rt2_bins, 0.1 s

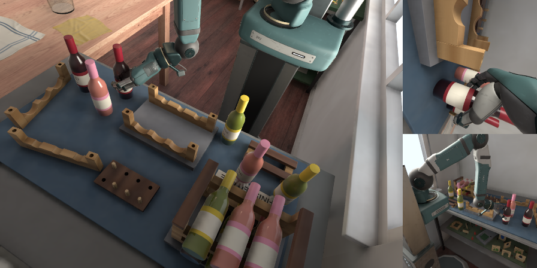R 417 -361 892, 9 -84 -53, 99 11 0, 70, tips 15 4 124, 24 89 125, 7 89 126. Base. Camera 839 97 1427, -56 -19 -81, -49 86 13

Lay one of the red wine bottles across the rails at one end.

0 128 128 128 128 128 128 95 128 130 128 128 126 128 128 126 128 128 128 128
